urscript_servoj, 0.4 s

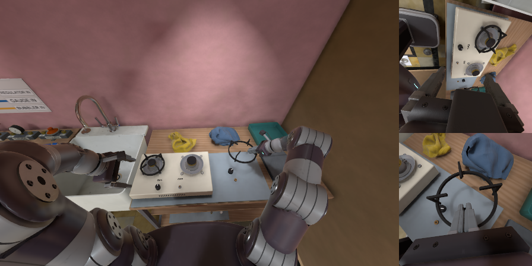R joints 36 37 28 75 56 49 56, 530 -353 168, 44 45 -77, 72 -69 1, 5. L joints 38 1 -9 139 34 51 29, 319 265 332, 30 -31 -90, 95 3 30, 94. Torso joints 743. Base. Camera 25 -6 823, 72 -4 -69, -5 -100 0
servoj([0.6214, 0.6494, 0.4843, 1.3151, 0.9834, 0.8529, 0.9734]) # right
rq_move(240) # right
servoj([0.6594, 0.0179, -0.1529, 2.4279, 0.5867, 0.8929, 0.5055]) # left
rq_move(0) # left
set_torso([0.743])
set_base([0.000, 0.000, 0.0000])

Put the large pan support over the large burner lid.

servoj([0.4236, 0.3209, 0.5892, 1.6087, 1.1558, 0.7192, 0.9682]) # right
rq_move(255) # right
servoj([0.6601, 0.0189, -0.1526, 2.4276, 0.5878, 0.8928, 0.5039]) # left
